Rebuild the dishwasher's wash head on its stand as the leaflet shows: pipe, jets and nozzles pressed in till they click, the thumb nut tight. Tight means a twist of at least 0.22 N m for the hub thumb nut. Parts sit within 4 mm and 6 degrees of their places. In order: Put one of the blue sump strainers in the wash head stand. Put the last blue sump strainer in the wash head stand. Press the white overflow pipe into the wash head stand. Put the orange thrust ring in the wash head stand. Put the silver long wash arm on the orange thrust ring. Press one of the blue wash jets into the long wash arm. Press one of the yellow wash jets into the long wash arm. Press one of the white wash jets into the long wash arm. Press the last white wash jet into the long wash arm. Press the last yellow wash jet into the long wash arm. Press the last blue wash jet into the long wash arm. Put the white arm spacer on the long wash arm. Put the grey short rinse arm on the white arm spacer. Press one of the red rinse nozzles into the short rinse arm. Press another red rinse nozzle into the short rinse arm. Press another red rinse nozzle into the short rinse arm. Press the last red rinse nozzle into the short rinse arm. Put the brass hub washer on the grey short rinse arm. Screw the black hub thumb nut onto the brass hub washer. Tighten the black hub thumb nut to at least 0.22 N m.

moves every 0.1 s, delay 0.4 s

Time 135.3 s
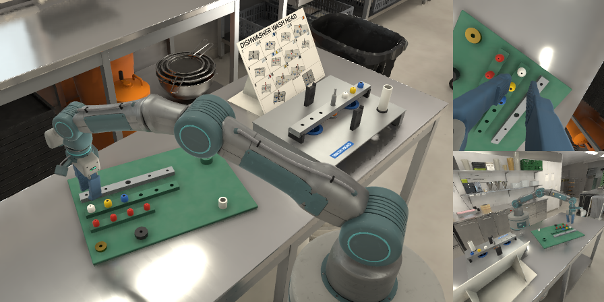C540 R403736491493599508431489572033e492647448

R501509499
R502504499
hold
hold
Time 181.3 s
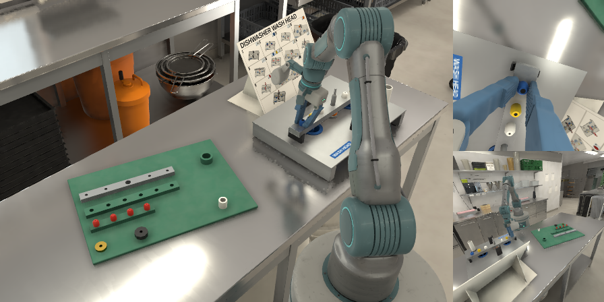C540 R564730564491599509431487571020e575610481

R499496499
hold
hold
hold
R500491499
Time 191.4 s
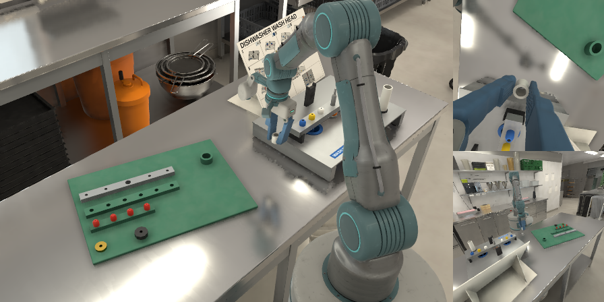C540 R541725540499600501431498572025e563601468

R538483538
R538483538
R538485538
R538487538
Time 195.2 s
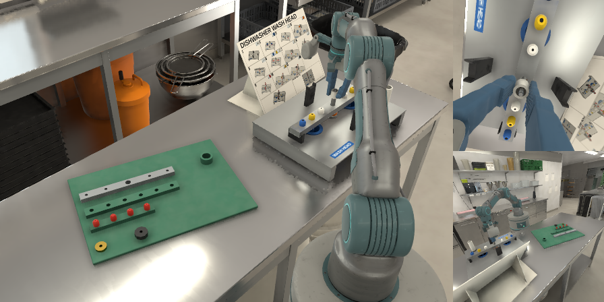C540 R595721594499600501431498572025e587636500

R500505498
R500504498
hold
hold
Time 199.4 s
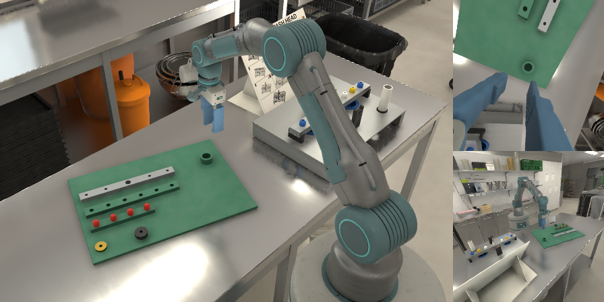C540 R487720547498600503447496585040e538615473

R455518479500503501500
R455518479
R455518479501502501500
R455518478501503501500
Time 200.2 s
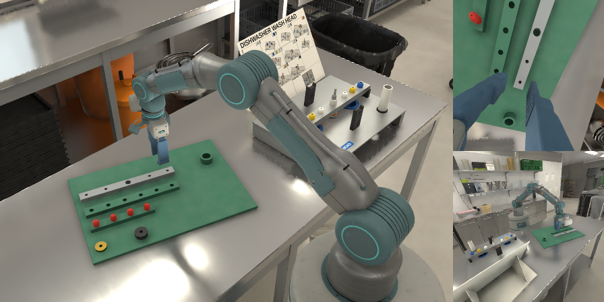C540 R446737529498600504455495589040e514632469

R480506489
R489502493
R496499497
R500499499
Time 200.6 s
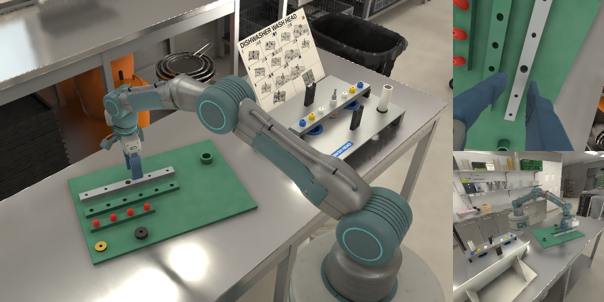C540 R428744521499600504458495591040e503646466

hold
hold
hold
hold
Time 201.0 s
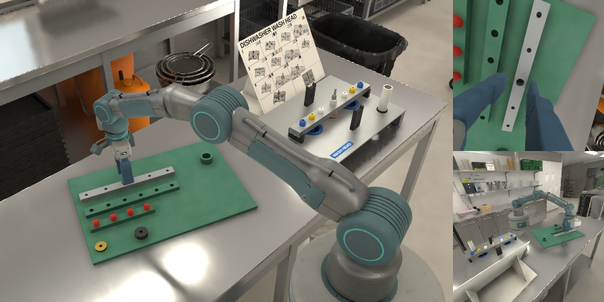C540 R423746519498600505458495591040e499652464

R502498500
R504498500
R504498500
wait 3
R502507500
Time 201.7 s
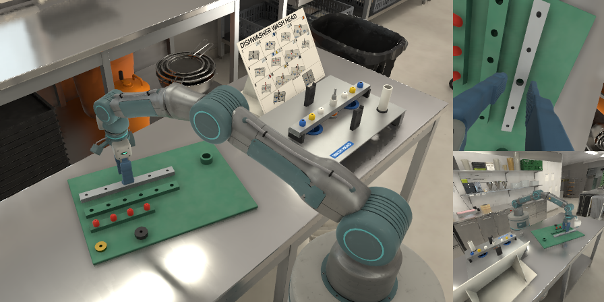C540 R423746519498600505458495591040e499651464

R503515500
R503518500500499500500
R502515499
R503512498
R503508497
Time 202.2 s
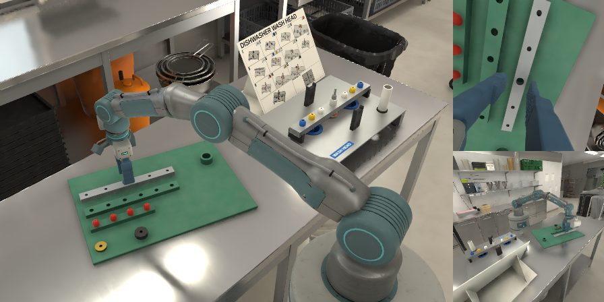C540 R424747519498600505458494591040e499652464

R502503497
hold
R502498499
R502498499500500500460
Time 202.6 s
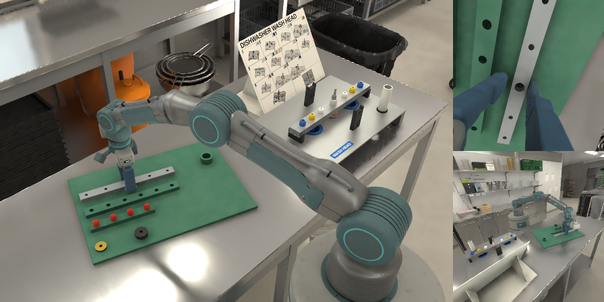C540 R424754519498600505458495590040e499655465

hold
hold
hold
R502497499
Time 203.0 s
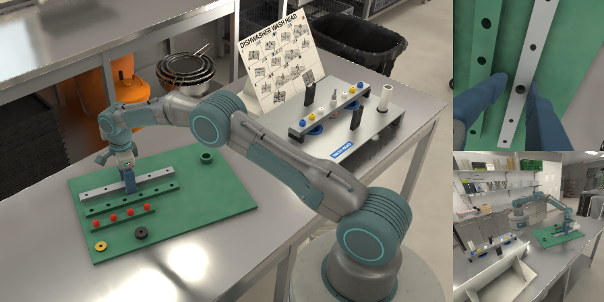C540 R424756519498600505458494590040e498655465

R502492499
R501486500
R501483500
R502484499
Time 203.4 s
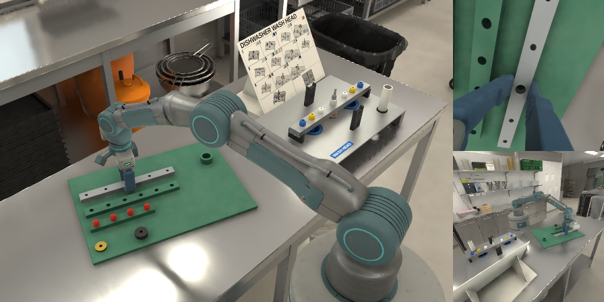C540 R424756519498600505458494590028e498655465

R502489499
hold
hold
hold
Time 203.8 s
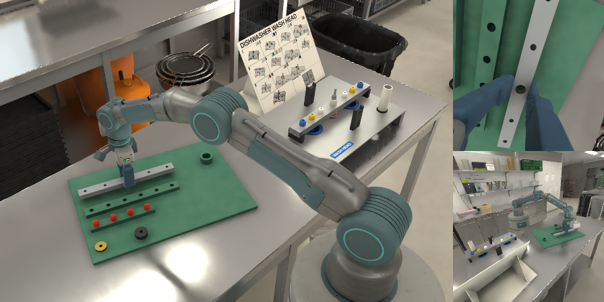C540 R424751519498600505458494590028e499653465

R511495503500497500500
R521492508500493500500
R534489514499489501500
R542487517499487500500
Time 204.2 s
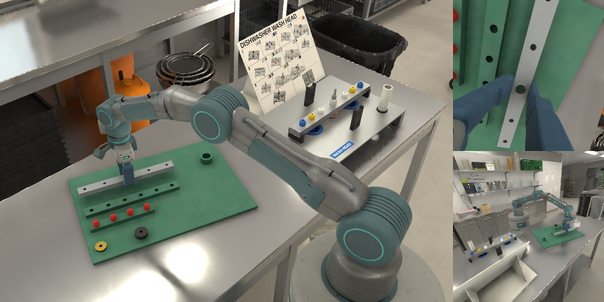C540 R424749519498600505458495590028e499652464

R547485519500485500500
R549484520500484500500
R550484521500484500500
R550484521499484499500
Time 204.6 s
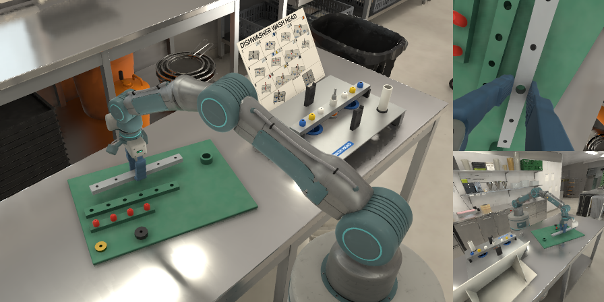C540 R434747523497600505447494585028e504645466

R550484520499484499500
R550484520500484499500
R550484521500484500500
R550484521500484500500
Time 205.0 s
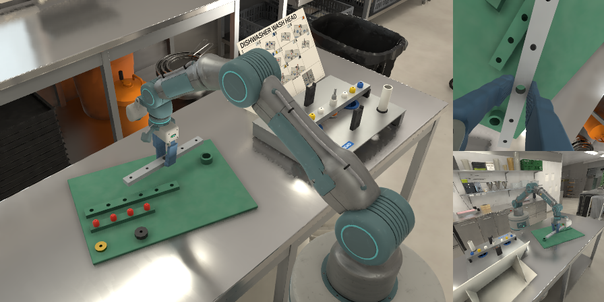C540 R455741532495600504428494570028e516631470

R550485521500484499500
R550485520500483499500
R549484521500483499500
R550484521500484500500
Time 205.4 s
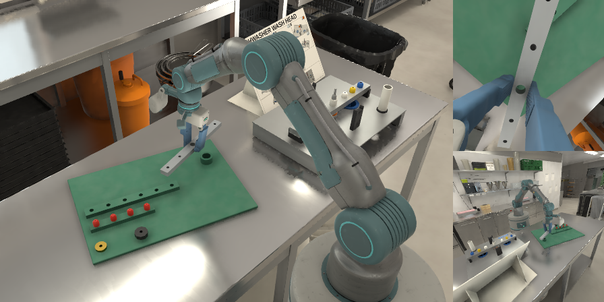C540 R476735541495600503414494550028e528623474

R550484521500484500500
R550485520500484499500
R549485521500484499500
R549485521500484499500
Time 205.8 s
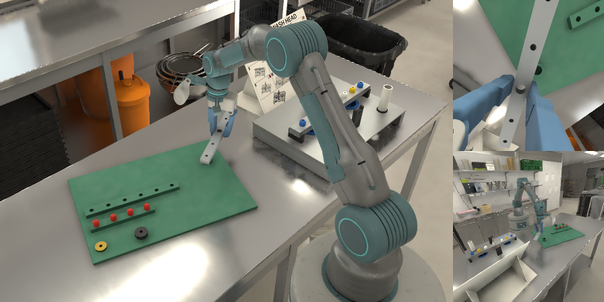C540 R496729550495600502404494527028e540617477

R549485521500484500500
R549486520500483500500
R549486520500483499500
R549487520500484499500
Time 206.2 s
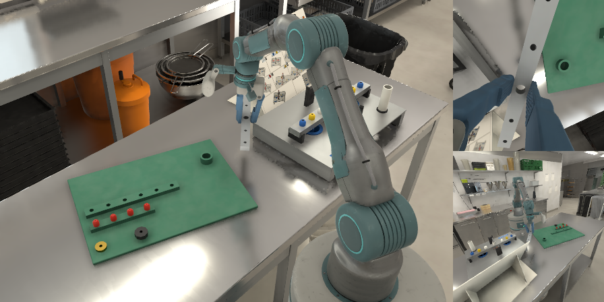C540 R518723559494600500400494503028e551615480

R549487521500484499500
R550487521500484500500
R550487520500483500500
R549489520500483499500
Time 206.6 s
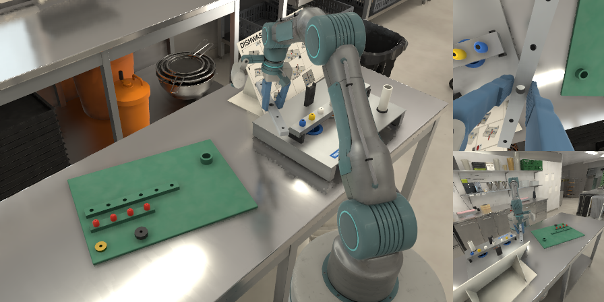C540 R539717568495600499403494478028e561615483

R549490520501484499500
R548491520501484499500
R543493517500486500500
R535497514500488499500
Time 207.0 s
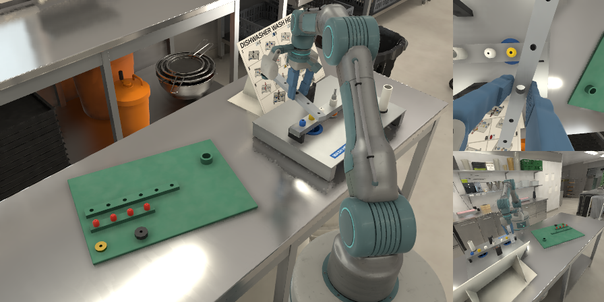C540 R561713578495600497411494454028e571618488

R523499509501492499500
R513499505501495499500
R506498501
hold
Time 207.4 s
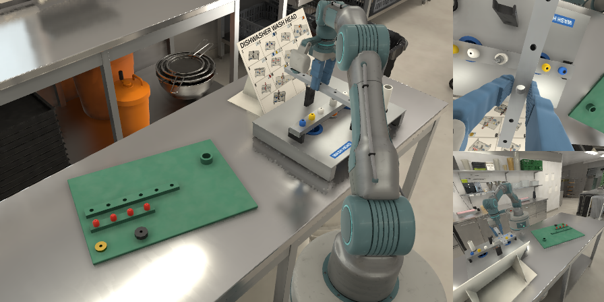C540 R580710586495600496424494436028e580626494

hold
hold
hold
hold
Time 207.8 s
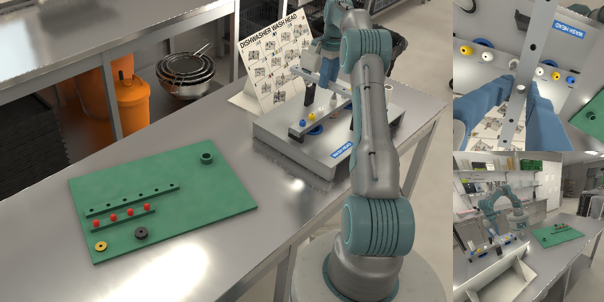C540 R586710589496600496428495431028e583630497

R497499497
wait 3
R512499499
R523500500
R524502500
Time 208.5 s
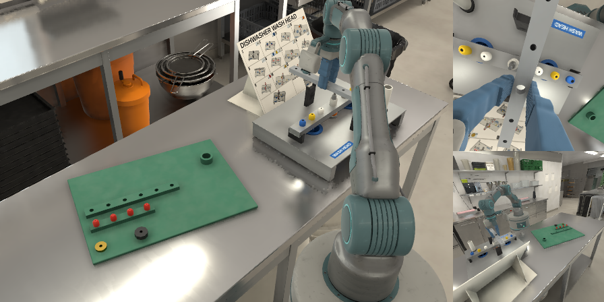C540 R585711588496600496428495431028e583629497

R516505499
R507507499
R501508498
R499510498
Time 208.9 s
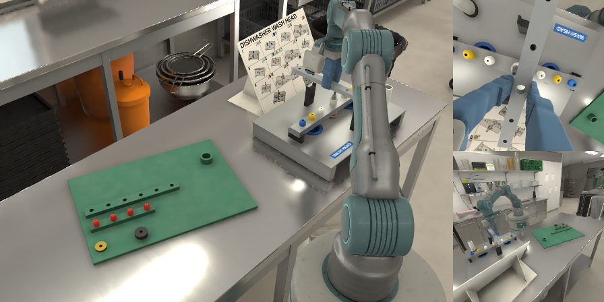C540 R590711589496600496428495431028e585630497

R499510498
R500509498
R500506499
R500505498
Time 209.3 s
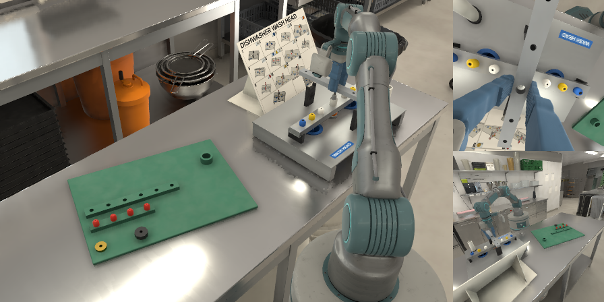C540 R594714589496600496428495431028e587632498

R499505498
R499507498
R499508498
R500507498
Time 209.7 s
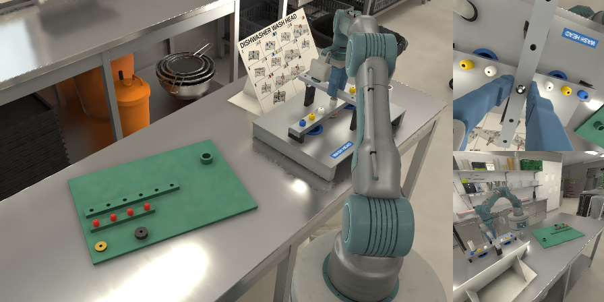C540 R594719589496600496428495431028e587633498

R500503498
R500500498
hold
hold
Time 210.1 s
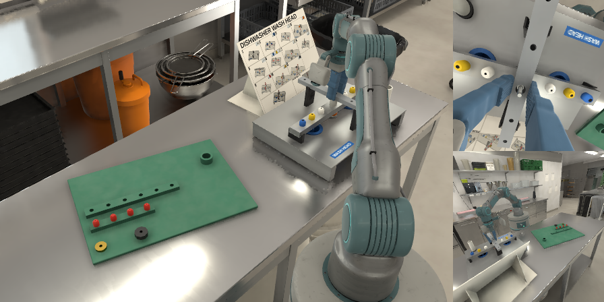C540 R594723589496600496428495431028e587634499

hold
R499499499500500500515
R499499498500500500512
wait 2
R500497499
R499488498
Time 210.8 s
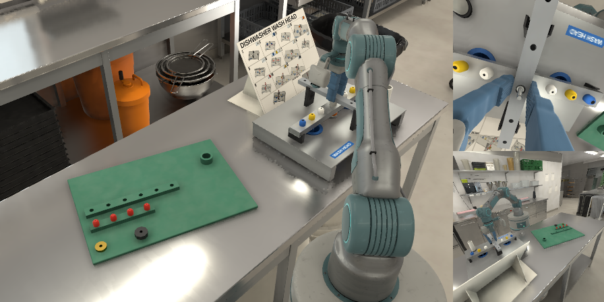C540 R594724589497600497428495431028e587635499

R497478496
R492468493500501500500
R485464489500503500489
R474465482500506500500
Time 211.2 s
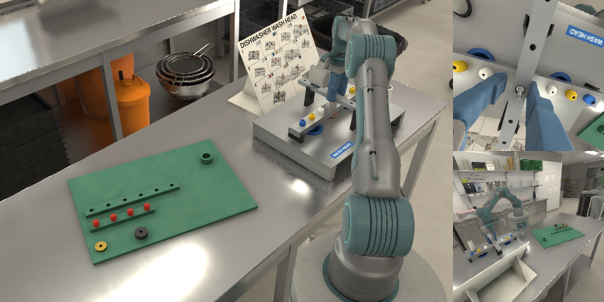C540 R594724589497600497428495431040e587635499

R463471476499509500500
R456479472499511501500
R453487470499511501500
R453493469500511500500
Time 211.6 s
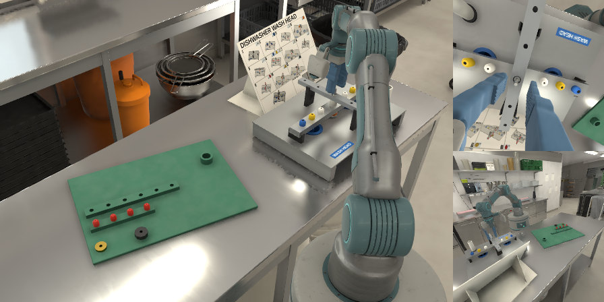C540 R591712587496600497427495432040e586628496

R453496469500511500500
R452498468499512501500
R452501469499512501500
R452503469500511501500
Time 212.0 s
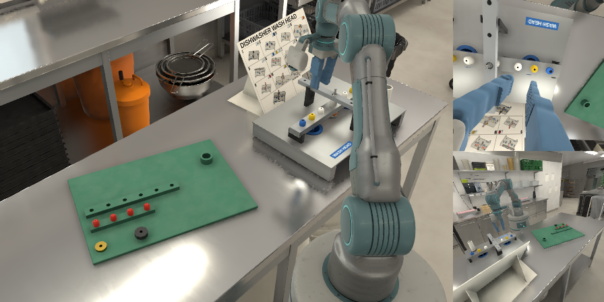C540 R573704576495600497417494444029e578615486

R452504469500511501500
R452505469500512501500
R453506469500512501500
R453507469499511501500
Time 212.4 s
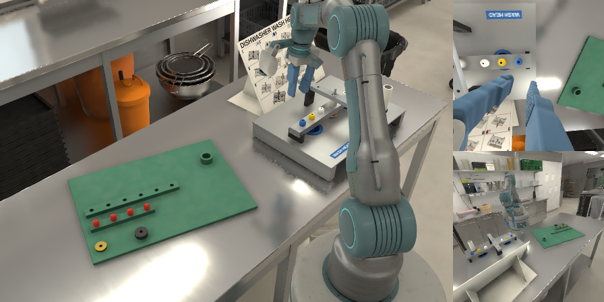C540 R556703565495600497410494457029e569607477

R453508469499511501500
R453509470500511501500
R454509470500511501500
R454509470500511501500
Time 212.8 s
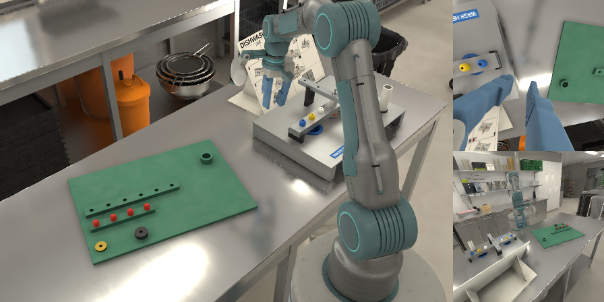C540 R533706551494600499403494476029e561602469

R454510470500511501500
R454511470500511501500
R455511470500511501500
R455511471500511501500
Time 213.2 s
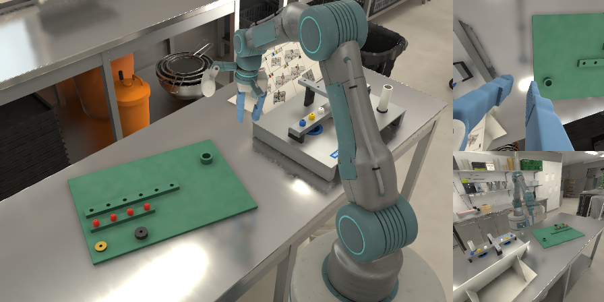C540 R512710539493600500401493493029e553601464

R455512471500511502500
R455512471500511502500
R455512471500511501500
R455512471500511501500
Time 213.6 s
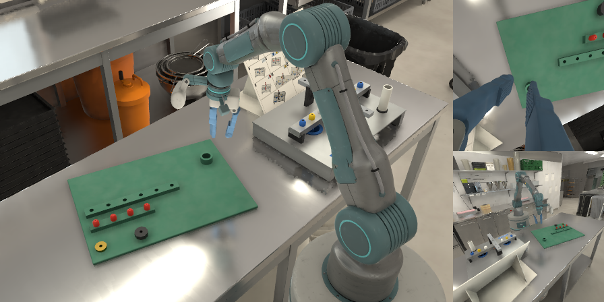C540 R492716527493600501401493509029e544602460

R455513471500511501500
R456513471500511501500
R456513471501511501500
R456513471501511502500
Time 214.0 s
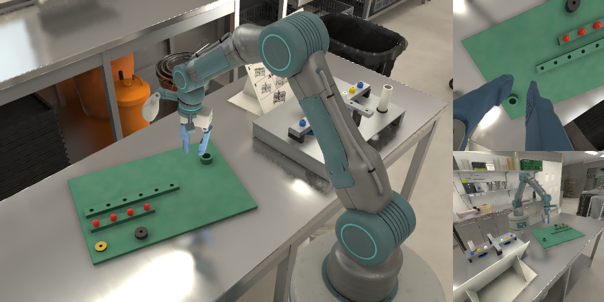C540 R472721514492600502404492526029e533605456

R456513471500511502500
R456513472500511501500
R456514472500511501500
R456514471501511501500
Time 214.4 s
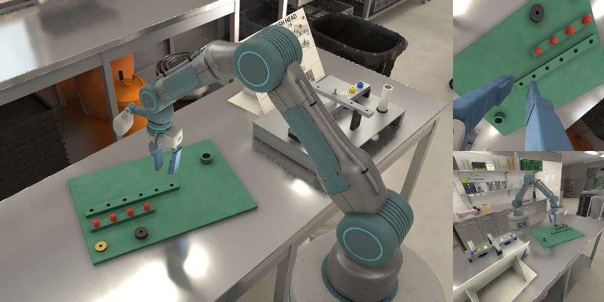C540 R452727502493600504409492542029e521611452

R456514472501511501500
R459513473500510501500
R464511476500509502500
R474507483500507502500
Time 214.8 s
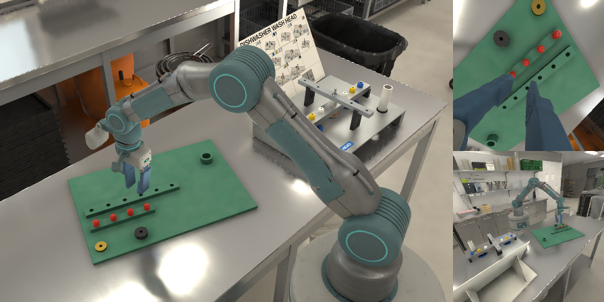C540 R435733492493600505417491555029e509620448

R484504488500505501500
R491502494
R495500496
hold
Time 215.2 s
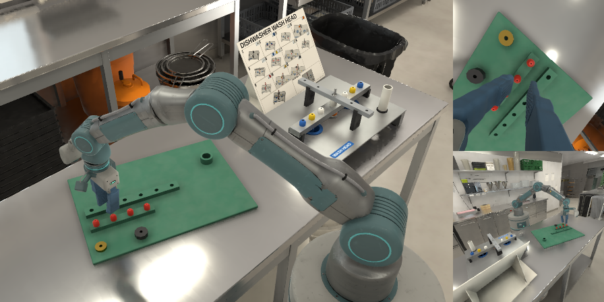C540 R414740479493600507428490568029e498632443

hold
hold
hold
hold
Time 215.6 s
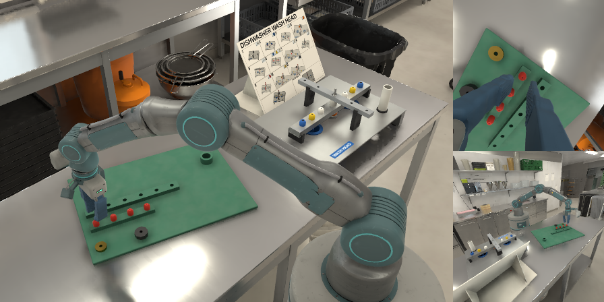C540 R409742476493600507431490571029e494637441

R503498500
R504498501
hold
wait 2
R499507496
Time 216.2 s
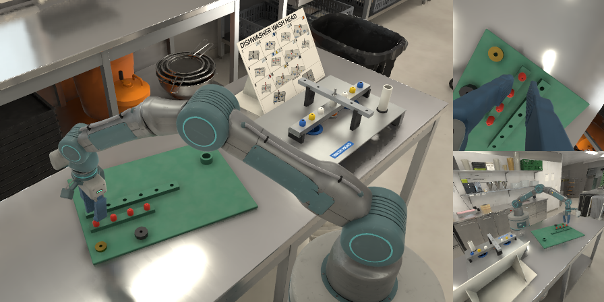C540 R409742476493600507431490571029e494637441

R497515494
R497518495
R499516498
R502512498
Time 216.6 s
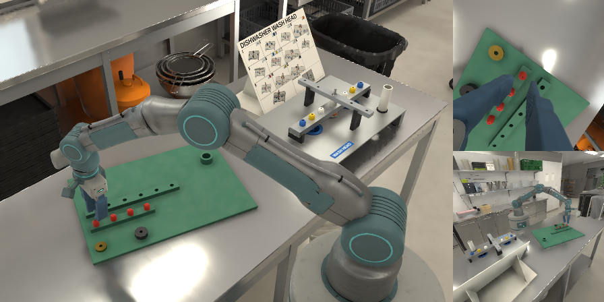C540 R409742476493600507431490571029e495636441

R504509497
hold
hold
hold
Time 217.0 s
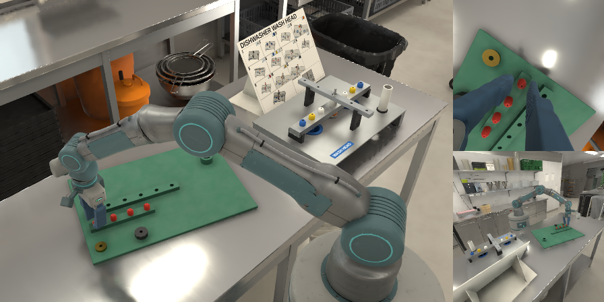C540 R408749475493600507431490571029e492641441

R502499500500501500471
hold
hold
R501498499
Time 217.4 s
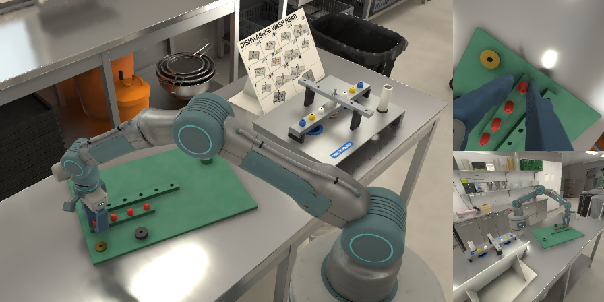C540 R408752474493599507431490571029e492642441

hold
hold
R501495499
R501490500
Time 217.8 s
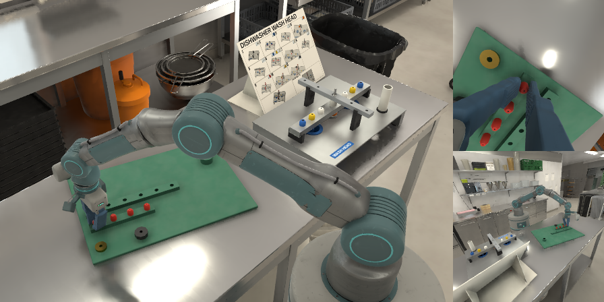C540 R408752474493600507431490572016e492642441

R502486500
R502485500
R501488499
R501493499
hold
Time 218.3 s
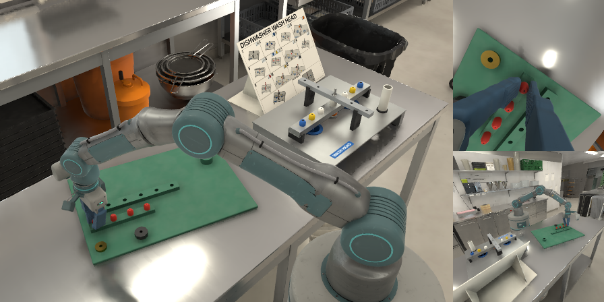C540 R408751474493600507431490572016e492641441

hold
R508491503
R516483508501499500500
R527476514
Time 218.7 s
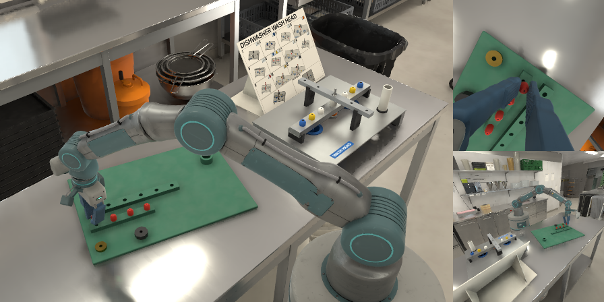C540 R408746474493600507431490572016e493639440

R535474518500499500500
R541474521
R544475523500498500500
R545478524
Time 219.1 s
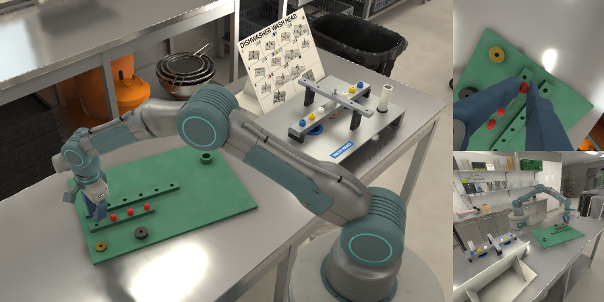C540 R411743476493599508431490571016e495635441

R546480524500498499500
R547482524
R547483525500499500500
R547484525500498500500
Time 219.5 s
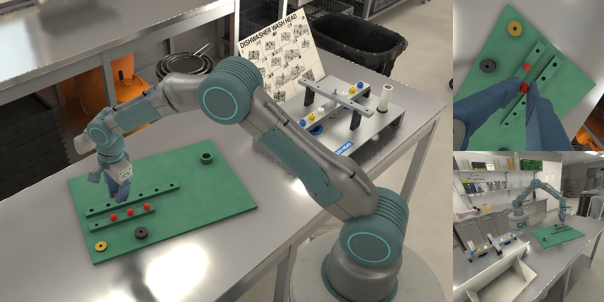C540 R427733484492599508430489570016e507620444

R548485525
R548487525500498499500
R548488525
R548488525500499499500
